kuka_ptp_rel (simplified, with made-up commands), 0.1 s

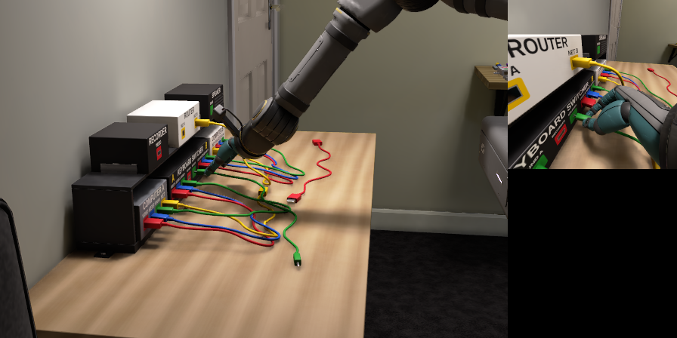R joints 30 73 20 76 50 -41 14, 643 -229 798, 72 -1 -70, -1 -100 0, 0, tips 11 33 104, 13 49 105, 6 38 53. Torso joints 581. Base. Camera 334 1009 1165, 17 -95 -28, -98 -17 -1

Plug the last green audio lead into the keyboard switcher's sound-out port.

PTP_REL {A1 -0.18, A2 0.25, A3 0.01, A4 -0.63, A5 0.43, A6 0.15, A7 -0.49}
